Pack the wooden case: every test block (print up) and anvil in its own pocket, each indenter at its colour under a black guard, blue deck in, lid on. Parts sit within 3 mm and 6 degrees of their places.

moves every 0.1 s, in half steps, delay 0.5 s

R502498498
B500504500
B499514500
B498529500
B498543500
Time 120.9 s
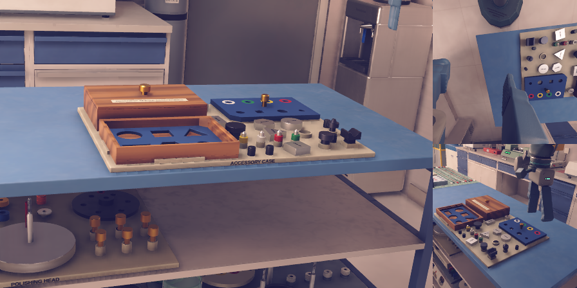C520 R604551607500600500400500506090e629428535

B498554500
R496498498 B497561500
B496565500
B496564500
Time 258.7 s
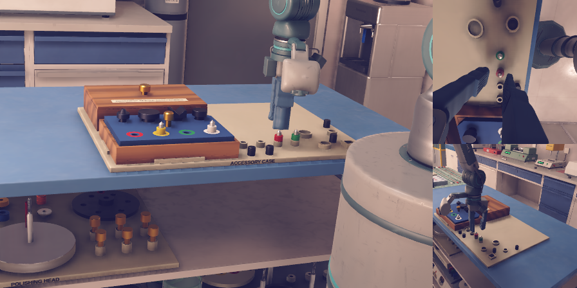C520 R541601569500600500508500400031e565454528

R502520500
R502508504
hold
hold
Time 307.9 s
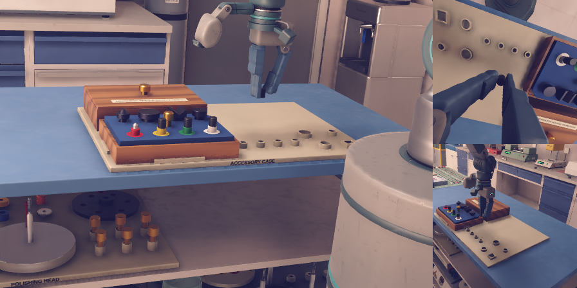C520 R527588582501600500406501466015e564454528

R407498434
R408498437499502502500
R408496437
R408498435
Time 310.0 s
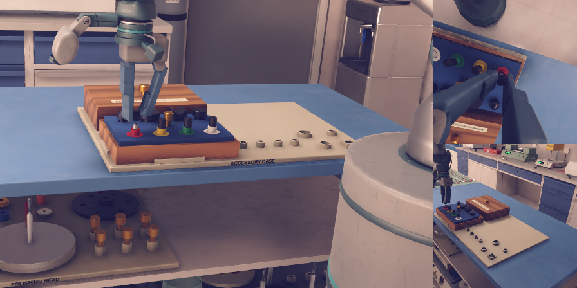C520 R467593543500600500406500467015e531466510

R503512499
R503516497
R503516499
R503510499
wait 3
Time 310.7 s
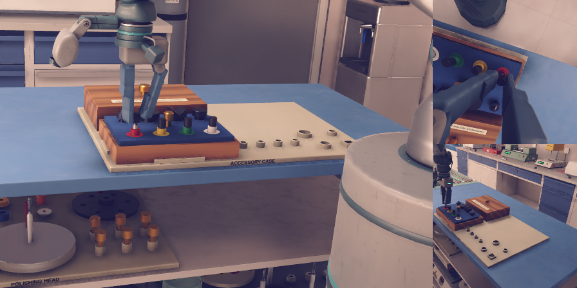C520 R467595543500600499406500466015e530467511

hold
R501498498500500500510
hold
hold
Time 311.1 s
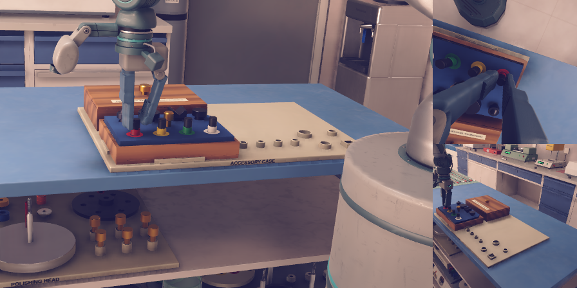C520 R467597543500600499406500466015e529468511

hold
R501494496
R499482496
R496470499
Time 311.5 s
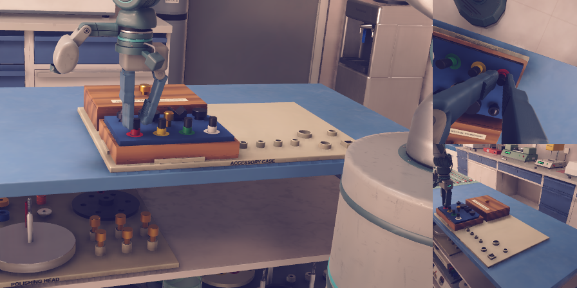C520 R467597543500600499406500466018e529468511

R497456508
R498452523
R498454546
R499464568
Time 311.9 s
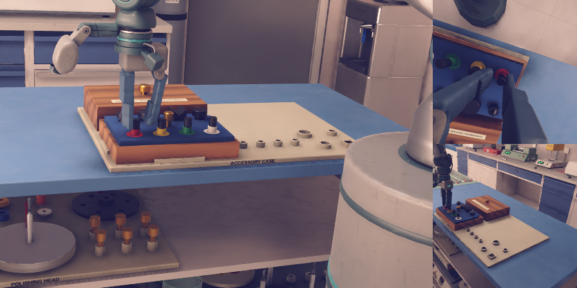C520 R467597543500600499406500466025e529468511

R498474587
R497482595502500501500
R496488599
R498494599
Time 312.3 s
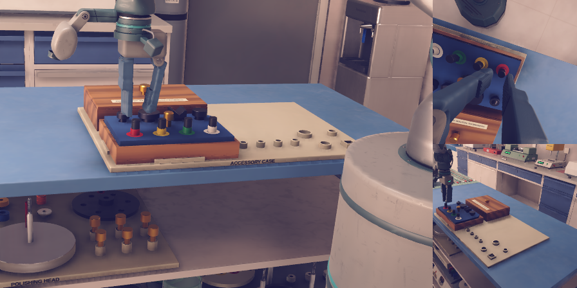C520 R466590545500600499406500466025e532465511

R497496601
R497498601
R495496600
R496498599
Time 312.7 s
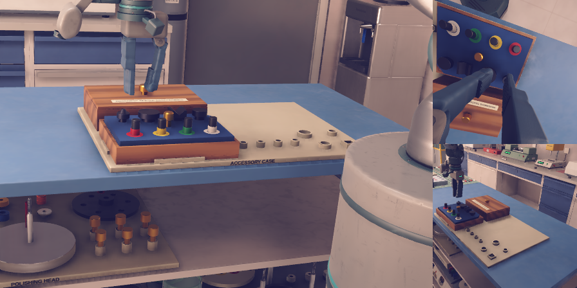C520 R465585561500600499406500466025e532469518

R497504590
R501512575
R501518551
R502520530
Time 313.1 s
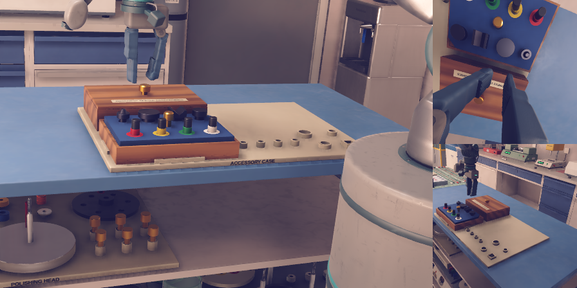C520 R464584582500600499406500466025e531478529

R500518513
R501514503
R501506498
hold
